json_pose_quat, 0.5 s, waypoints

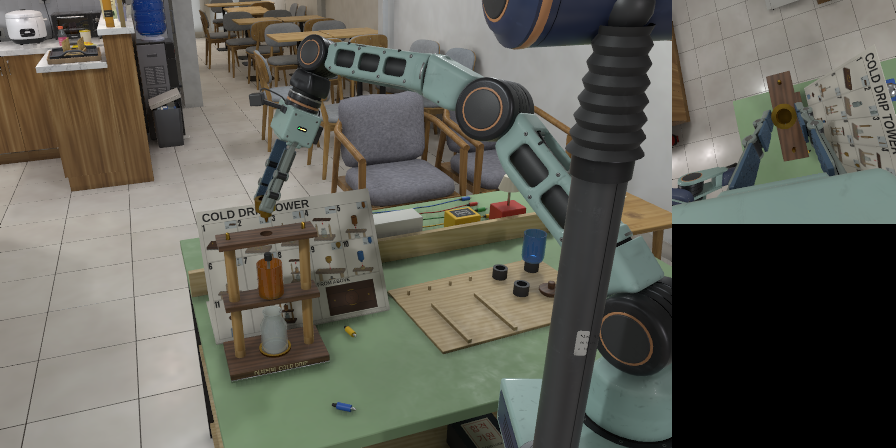R 408 567 375, -16 40 -90, 93 37 0, 39. Base. Camera -659 359 805, 91 6 -41, 6 -100 -2
{"arm": {"position": [0.408, 0.567, 0.375], "rotation": [0.182, -0.546, -0.809, -0.124], "gripper": 0.039}, "base": [0.000, 0.000, 0.000]}

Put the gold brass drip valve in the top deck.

{"arm": {"position": [0.407, 0.570, 0.363], "rotation": [0.184, -0.545, -0.808, -0.126], "gripper": 0.031}}
